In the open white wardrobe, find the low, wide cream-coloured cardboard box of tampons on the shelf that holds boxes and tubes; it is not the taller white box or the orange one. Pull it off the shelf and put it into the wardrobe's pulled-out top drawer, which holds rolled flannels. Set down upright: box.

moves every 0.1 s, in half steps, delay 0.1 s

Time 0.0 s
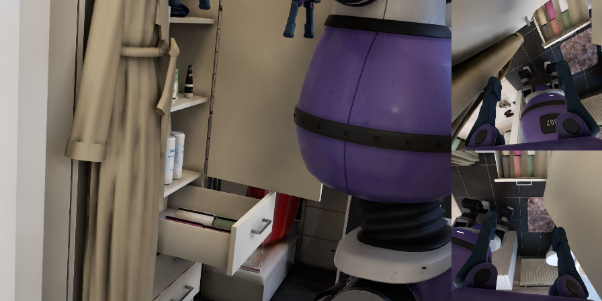C513 R550507673500600500559500581100e623418675 L476494618500600500558500581100e484418541

hold
R505504503503498503500 L503500497
R511510503504496507500 L512500491e496498491
R518516506506492515500 L523500484e489500482
R523522511511486520500 L529500478e490496478
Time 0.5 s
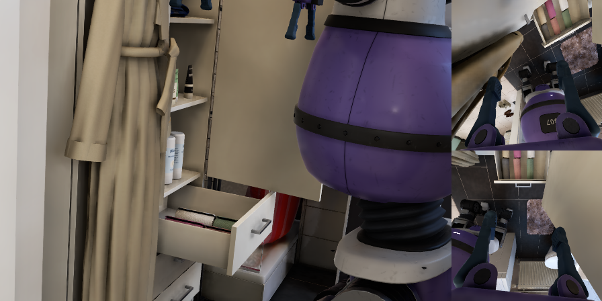C513 R552509674494600503556501583100e628421675 L479494616500600500559500581100e483417539

R521524511512484524500 L537498474e500486477
R517526510511482526500 L544498470e506478476
R513524509511482526500 L549500467e508478475
R510520508511482526500 L549500465e511478477
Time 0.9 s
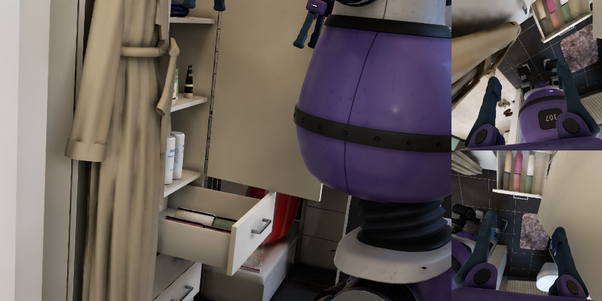C513 R556515677474596509544503590100e644431676 L488494609500600500559500581100e483413533

R506516507511480526500 L543500466e511480479
R502512508511482528500 L538500472e510484483
R500510508511484528500 L531500478e509488487
R498506507511484528500 L523500484
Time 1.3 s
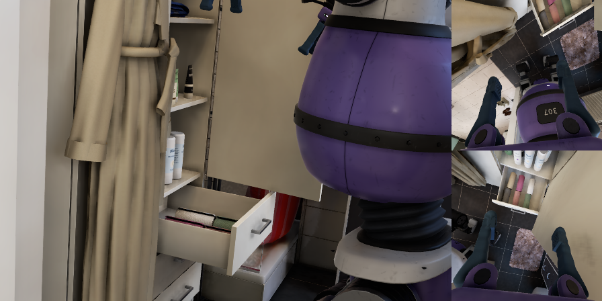C513 R557518678452587511530504595100e658442674 L497494603499600500559500581100e486409529

R491504506513486528500 L512500491
R483504504515488525500
R463510499514490521500
R440518493513494517500
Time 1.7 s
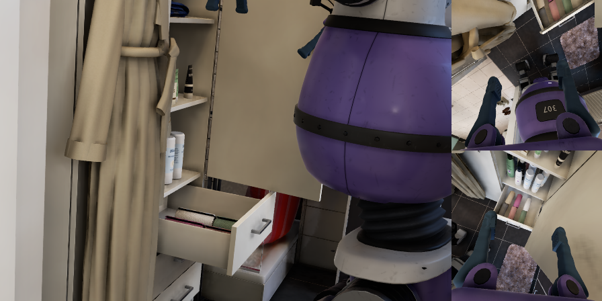C513 R552519679435575514519498598100e661446673 L499494601500600500559500581100e486409528

R429522489509498512500
R427526488508500506500
R425528488507502502500e437694518
R417530484
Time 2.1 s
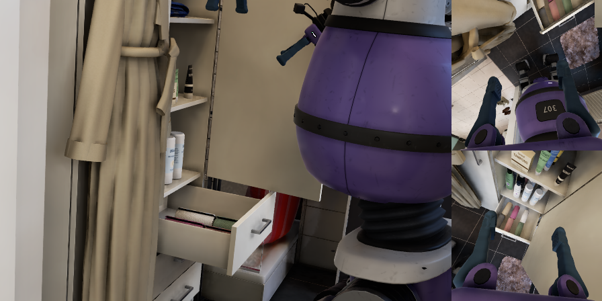C513 R536525676431570518519493598100e653486681 L499494602500600500559500581100e486409528

R408534480502502500500
R403538477500504498500
R401534478498506499500
R401532478495508497500
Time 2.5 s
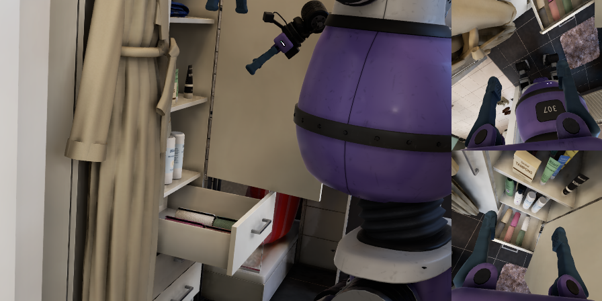C513 R514533672432571520521493597100e628512679 L499494602500600500559500581100e486409528

R402530480491512498500
R401528484487516497500
R401526490484518494500
R401524499482520492500e387498479
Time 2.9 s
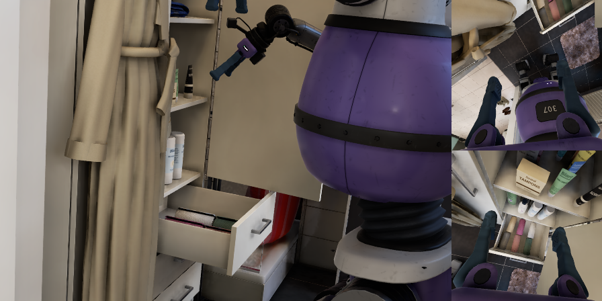C513 R492539668437575521532500595100e601521673 L499494602500600500559500581100e486409528

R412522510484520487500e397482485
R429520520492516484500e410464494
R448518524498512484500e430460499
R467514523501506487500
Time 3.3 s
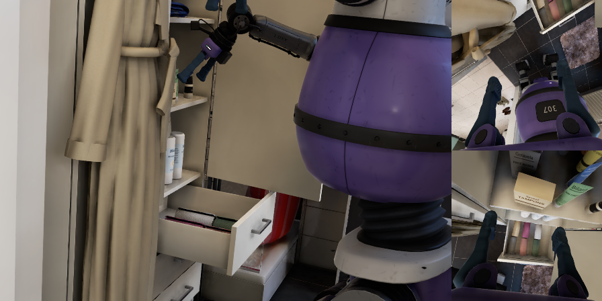C513 R477543671448582522542503591100e585517671 L498494602500600500559500581100e486409528

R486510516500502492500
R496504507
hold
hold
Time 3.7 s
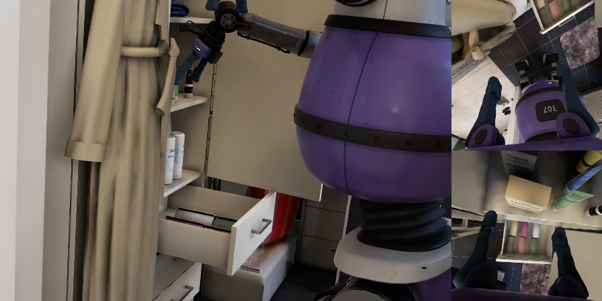C513 R473544673452585523544500590100e578513670 L499494602500600500559500581100e486409528

hold
hold
R490504494e490490502
R477510489502502501500e480482501
R462516487503502503500
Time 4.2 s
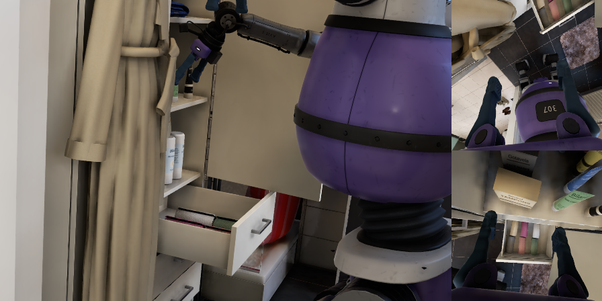C513 R472545672452585524544500590100e576511671 L499494602500600500559500581100e486409528

R449522488501502504500
R448528499501502504500
R452530512e463480483
R461526516e468478488
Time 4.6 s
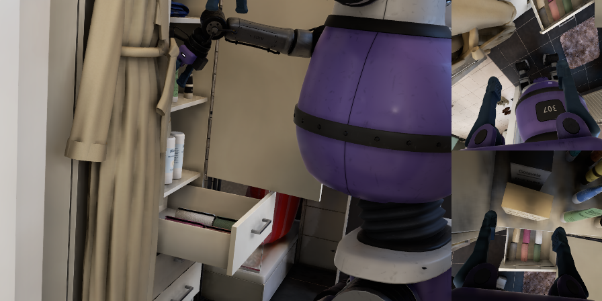C513 R461551671451583525546500589100e567509666 L498494602500600500559500581100e486409528

R469520516
R476518512
R482514511
R489508507
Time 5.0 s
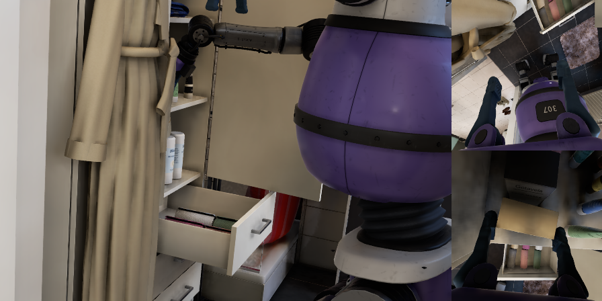C513 R455555674450583525546500589100e562507662 L499494602500600500559500581100e486409528

hold
hold
hold
R500504500500500500496
hold
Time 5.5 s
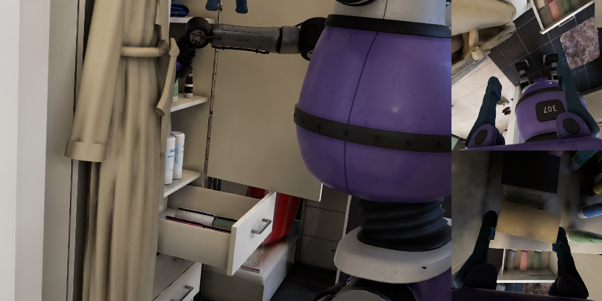C513 R454555675450583526546500589100e561507662 L499494602500600500559500581100e486409528

hold
hold
hold
hold
R506494499500500500495
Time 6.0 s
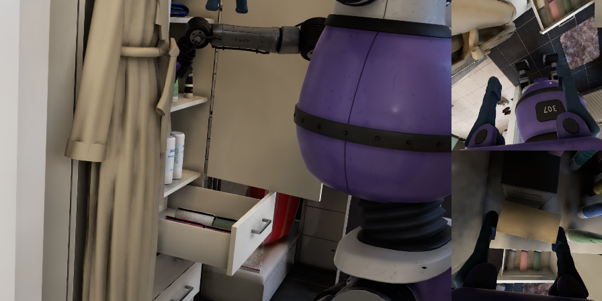C513 R454556675450583526546500589098e561507662 L499494602500600500559500581100e486409528

R512486497
R523480494
R533484492
R533490492
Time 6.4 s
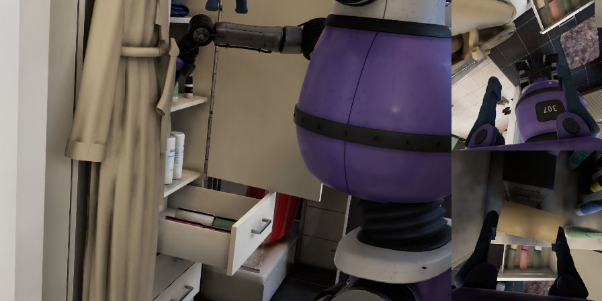C513 R458553674450583526546500589096e566507666 L498494602500600500559500581100e486409528

R525496494
R512498497
hold
R500498500
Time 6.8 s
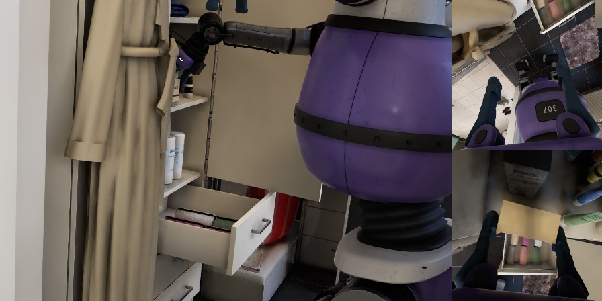C513 R462552673450583526546500589096e569508668 L499494602500600500559500581100e486409528

hold
R502500501500502500500
R510494508500508498500
R522488515499516496500
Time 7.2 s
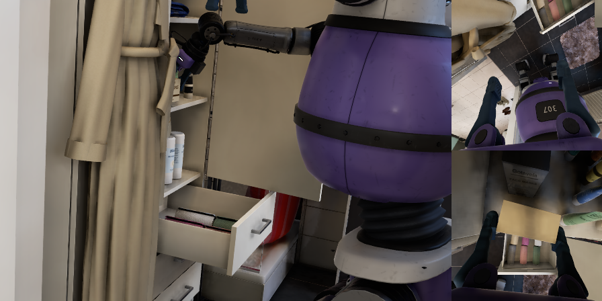C513 R463551674452583527548500588096e570508668 L498494602500600500559500581100e486409528

R535484524496524493500
R543484530493530487500
R545488532492532484500
R545494530492532484500e499494502
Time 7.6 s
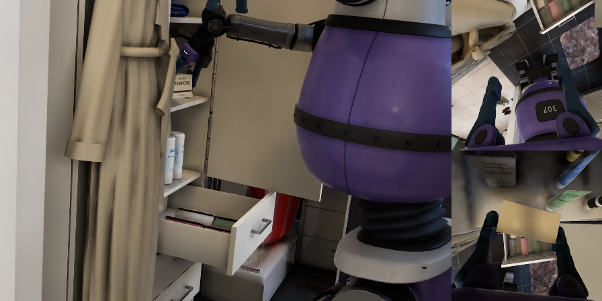C513 R472548680465588532565499576096e571506671 L499494602500600500559500581100e486409528

R545500530492532484500e496498499
R545508530494532483500
R543514530497532482500
R545520532497532482500
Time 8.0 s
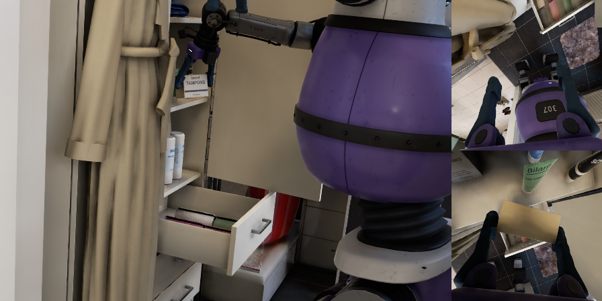C513 R482550687485593534582492557096e570505670 L499494602500600500559500581100e486409528

R545528532500532484500
R548538533503534487500e501496504
R548546533506534490500e505500505
R550552535508534492500e508510500
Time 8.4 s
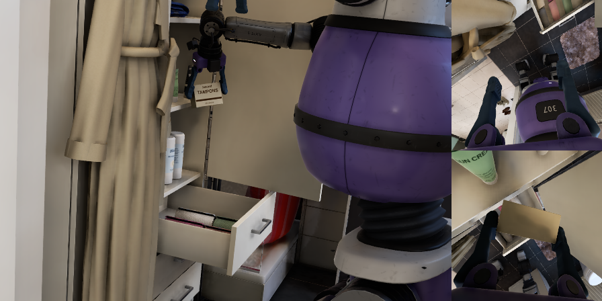C513 R492558694504593537592483534096e570505671 L499494602500600500559500581100e486409528

R550562535511534495500e511510501
R548570535515534500500e515514502
R543574532516532506500e518524497
R542578528517530510500e518522497
